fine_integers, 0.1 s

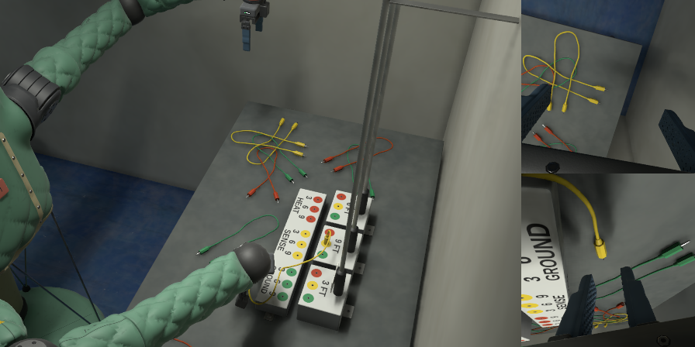R 737 76 62, -20 58 -79, -94 -33 -1, 26. L 539 719 303, 0 0 -100, 0 100 0, 110. Base. Camera 1032 -835 1249, -21 71 -68, 95 30 1
73714,7601,6235,-21717,15337,7377,2650,53886,71943,30255,6,-31403,11,11000,0,0,0

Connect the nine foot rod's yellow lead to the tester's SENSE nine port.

73760,8159,4291,-20535,15338,8116,2594,53897,71938,30251,6,-31389,13,11000,-11,3,3
